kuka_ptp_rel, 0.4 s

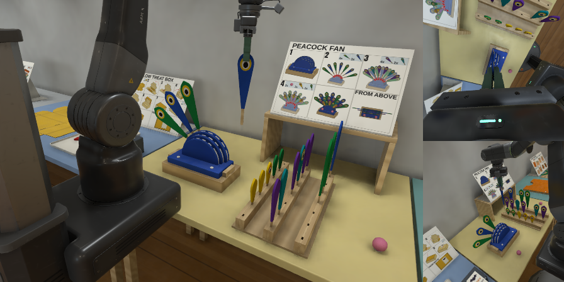R joints 5 25 73 0 83 62, 536 -111 449, 0 -1 -100, -92 -38 1, 3. Torso joints 536. Base. Camera -319 -504 557, 79 47 -40, 53 -85 3

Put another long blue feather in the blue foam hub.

PTP_REL {A1 -11.50, A2 -2.65, A3 6.41, A4 0.02, A5 -3.96, A6 27.57}
GRIP(0.0)
